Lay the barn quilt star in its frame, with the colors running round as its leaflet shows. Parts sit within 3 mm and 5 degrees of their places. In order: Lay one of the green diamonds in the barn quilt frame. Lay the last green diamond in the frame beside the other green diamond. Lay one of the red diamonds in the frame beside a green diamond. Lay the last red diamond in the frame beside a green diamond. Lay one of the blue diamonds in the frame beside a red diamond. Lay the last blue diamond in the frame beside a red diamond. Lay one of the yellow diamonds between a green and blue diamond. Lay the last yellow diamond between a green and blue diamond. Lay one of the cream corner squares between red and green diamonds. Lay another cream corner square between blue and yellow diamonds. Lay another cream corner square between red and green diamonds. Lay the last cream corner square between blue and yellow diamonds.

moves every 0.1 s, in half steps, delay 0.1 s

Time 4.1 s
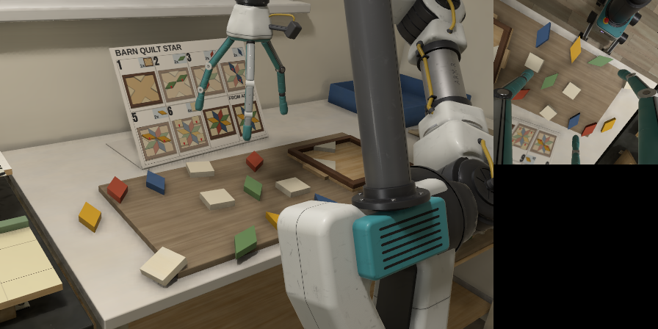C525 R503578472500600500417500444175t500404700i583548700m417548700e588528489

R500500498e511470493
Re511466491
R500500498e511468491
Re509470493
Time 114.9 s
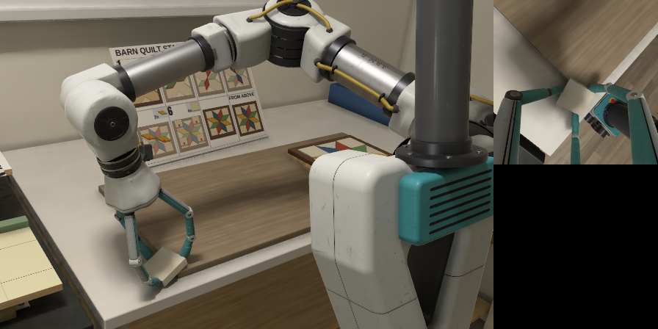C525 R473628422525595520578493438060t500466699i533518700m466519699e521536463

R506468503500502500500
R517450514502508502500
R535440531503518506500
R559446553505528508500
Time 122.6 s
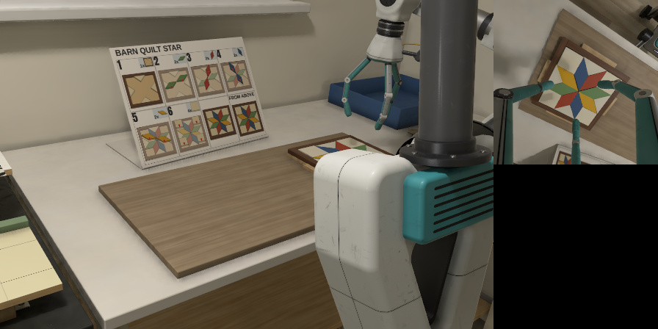C525 R583598544497600502419499441095t500446699i547527700m453528700e646544478

done
